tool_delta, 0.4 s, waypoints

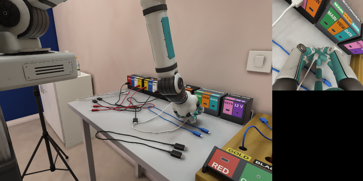R 238 316 662, 52 68 52, 52 23 -82, 17, tips 0 -17 143, 12 -4 142, 7 11 142, -7 18 144, -16 -10 144. Base. Camera 350, -1 29 96, 100 3 0

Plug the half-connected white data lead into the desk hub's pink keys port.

R556511471497501502485t500500500i500500500m500500500r500492497l504507498 B500500500
